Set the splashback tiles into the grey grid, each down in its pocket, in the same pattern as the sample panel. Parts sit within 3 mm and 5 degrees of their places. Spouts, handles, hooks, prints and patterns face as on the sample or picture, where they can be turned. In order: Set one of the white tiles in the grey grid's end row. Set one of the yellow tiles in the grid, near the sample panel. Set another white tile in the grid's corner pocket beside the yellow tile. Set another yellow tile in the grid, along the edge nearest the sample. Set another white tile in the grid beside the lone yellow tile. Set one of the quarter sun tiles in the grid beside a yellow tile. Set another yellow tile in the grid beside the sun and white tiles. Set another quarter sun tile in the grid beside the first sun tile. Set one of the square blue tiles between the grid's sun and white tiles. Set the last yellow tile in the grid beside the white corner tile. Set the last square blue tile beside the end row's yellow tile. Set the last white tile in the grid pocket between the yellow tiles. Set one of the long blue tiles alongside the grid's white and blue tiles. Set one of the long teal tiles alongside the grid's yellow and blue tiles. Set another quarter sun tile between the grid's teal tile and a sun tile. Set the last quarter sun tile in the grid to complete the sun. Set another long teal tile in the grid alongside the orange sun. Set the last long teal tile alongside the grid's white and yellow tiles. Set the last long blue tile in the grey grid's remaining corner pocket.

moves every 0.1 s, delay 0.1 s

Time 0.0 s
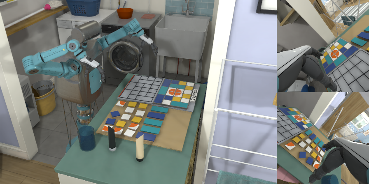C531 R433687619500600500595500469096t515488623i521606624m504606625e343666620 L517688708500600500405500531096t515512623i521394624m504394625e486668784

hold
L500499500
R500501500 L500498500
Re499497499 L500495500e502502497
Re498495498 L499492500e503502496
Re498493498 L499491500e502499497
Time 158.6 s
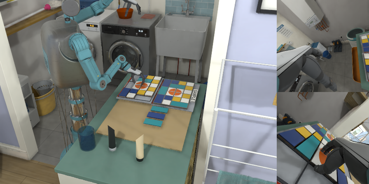C531 R500752715517598494593482468049t514515624i521578625m504579625e430725665 L491638783500600500410500457096t515512623i521394624m504394625e420633805

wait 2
Rt501508499i500495499m500497499
R501500500t499500500i500499500m500499500
Rt500499500i500501500m500501500
R501499500501500501500t500499500i500502500m500502500
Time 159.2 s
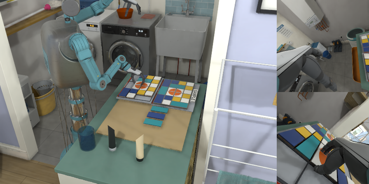C531 R500752715517598494593482468050t514514624i521578625m504579625e430725665 L491639783500600500410500457096t515512623i521394624m504394625e420633805

Rt500499500i500502500m500503500
R500497500t500497500i500503500m500503500
R500491500t501494500i500506500m500506500
R500486498500501501500t501495500
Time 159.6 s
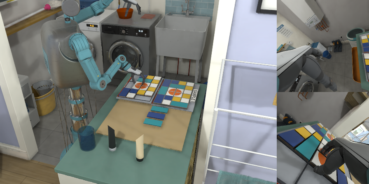C531 R500751715517599495593483468056t514511624i522581625m504582625e430725665 L491639783500600500410500457096t515512623i521394624m504394625e420633805

R502489490500506501500t501498500m500503500
R504495480500511501500
R508499464500517502500e502500493
R511500450501522502500e503500488
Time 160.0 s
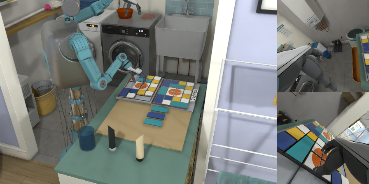C531 R501747709514599494590484458063t515508624i522586625m504586625e431724666 L491639783500600500410500457096t515512623i521394624m504394625e420633805

R513500439501525502500e503500483
R513501433501525502500
R513500431501524502500
R514500430501524502500
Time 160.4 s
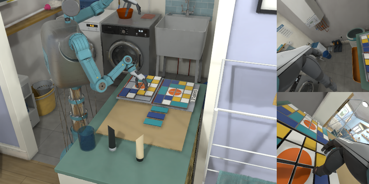C531 R506747684509599492570488430063t515508624i522586625m504586625e432724659 L491639783500600500410500457096t515512623i521394624m504394625e420633805

R514500430502524502500
R514500430502525501500
R514499430501525501500e511496493
R514499431501524501500e514495500
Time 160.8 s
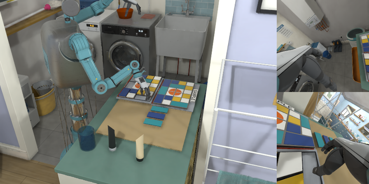C531 R511747654504600493542492409063t515508624i522586625m504586625e434723653 L491639783500600500410500457096t515512623i521394624m504394625e420633805

R514500431502524501500e518493500
R514500431502524500500
R514500430502524500500
R514499431502524500500
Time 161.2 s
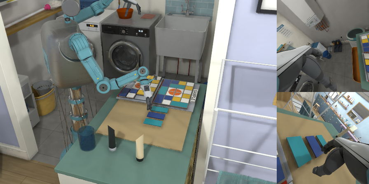C531 R516747626501600496508496400063t515508624i522586625m504586625e441720651 L491639783500600500410500457096t515512623i521394624m504394625e420633805

R513499437502523500500
R511500446501522499500
R508505460501517499500
R505509473500512499500
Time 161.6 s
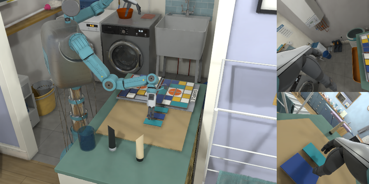C531 R520747601500600500476500403063t515508624i522586625m504586625e454711644 L491638783500600500410500457096t515512623i521394624m504394625e420633805

R503510487500507500500
R502508496
R501506500
R500504500
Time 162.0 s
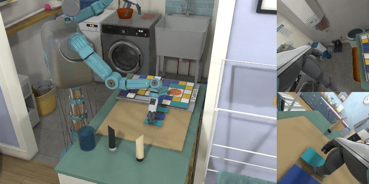C531 R521751596500600501467501406063t515508624i522586625m504586625e459706641 L491639783500600500410500457096t515512623i521394624m504394625e420633805

hold
hold
hold
R500506500
R501512500
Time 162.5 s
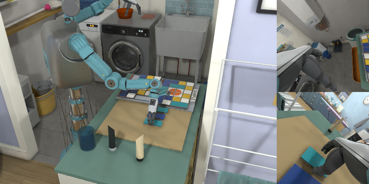C531 R521752596500600500468500405063t515508624i522586625m504586625e459706641 L491639783500600500410500457096t515512623i521394624m504394625e420633805

R501512500
R501507500
hold
hold
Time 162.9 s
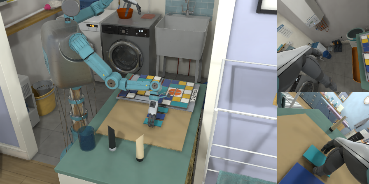C531 R521756596500600500468500405063t515508624i522586625m504586625e459706641 L491639783500600500410500457096t515512623i521394624m504394625e420633805

hold
Rt500506500i500494500m500494500
Rt500512500i500488500m500489500
Rt500502500i500496500m500495500
Rt500504500i499499500m500501500
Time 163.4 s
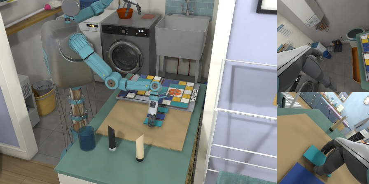C531 R522756596500600500468500405053t515512624i522580625m504581625e459706641 L491639783500600500410500457096t515512623i521394624m504394625e420633805

Rt501509499i499497500m500501499
Rt501515498i499492499m500498499
R500496500
R499489500t501515498i500488498m500493499
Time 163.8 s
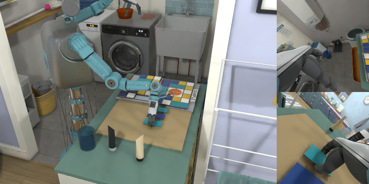C531 R522756596500600500468500405050t515516624i521580625m504581625e459706641 L491639783500600500410500457096t515512623i521394624m504394625e420633805

R498483505499498500500
R495480514499492500500
R491480528499486500500i500489499
R485483543498480501500e469525509
